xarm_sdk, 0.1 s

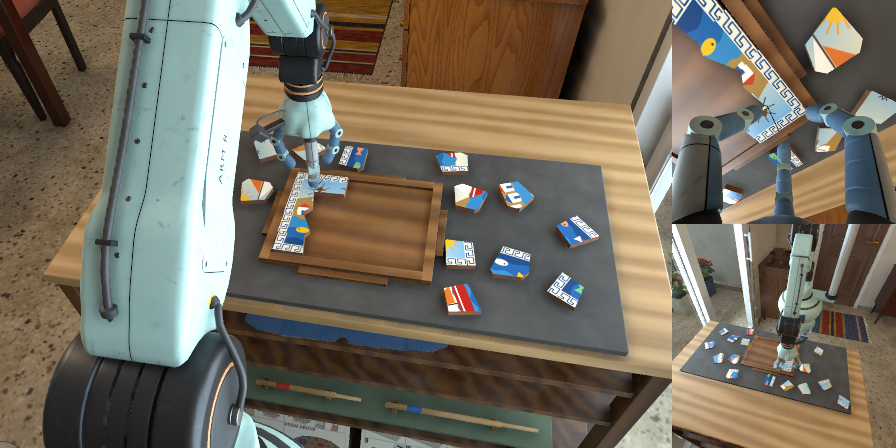R 508 69 65, -3 1 -100, 90 44 -2, 57, tips 0 -36 147, 31 18 147, -31 18 147. Base. Camera -158 -209 718, 63 22 -75, 28 -96 -5
arm.set_servo_cartesian([508.1, 69.3, 65.2, -178.7, -1.3, 116.1])
arm.set_gripper_position(339)
arm.move_thumb(0.0, -36.5, 146.9)
arm.move_index(31.4, 18.1, 146.6)
arm.move_middle(-31.4, 18.3, 146.7)
base.move(0.0, 0.0, 0.0)

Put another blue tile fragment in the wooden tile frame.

arm.set_servo_cartesian([510.4, 77.2, 70.2, -178.7, -1.3, 115.1])
arm.move_thumb(0.0, -36.7, 147.0)
arm.move_index(31.4, 18.1, 146.9)
arm.move_middle(-31.4, 17.8, 146.8)
base.move(0.0, -0.2, 0.0)
